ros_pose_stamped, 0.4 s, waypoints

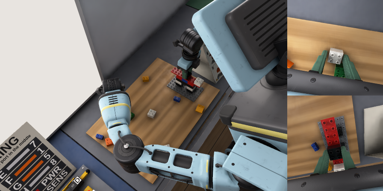R 465 -119 845, 0 0 -100, -2 -100 0, 31. L 626 191 754, -1 0 -100, -8 -100 0, 41. Base. Camera 153 535 1741, 37 -41 -83, -79 -61 -6
right_pose: {position: {x: 0.4652, y: -0.1189, z: 0.8454}, orientation: {x: -1.000, y: 0.012, z: 0.000, w: 0.002}}
right_gripper: {position: 0.0305}
left_pose: {position: {x: 0.6262, y: 0.1910, z: 0.7536}, orientation: {x: -0.999, y: 0.040, z: 0.003, w: 0.002}}
left_gripper: {position: 0.0405}
base: {forward: 0.0000, left: 0.0000, turn_left: 0.000}

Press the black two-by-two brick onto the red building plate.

right_pose: {position: {x: 0.4652, y: -0.1187, z: 0.8325}, orientation: {x: -1.000, y: 0.011, z: -0.001, w: -0.002}}
right_gripper: {position: 0.0009}
left_pose: {position: {x: 0.6265, y: 0.1909, z: 0.7529}, orientation: {x: -0.999, y: 0.040, z: 0.002, w: 0.002}}
base: {forward: 0.0001, left: -0.0001, turn_left: 0.000}
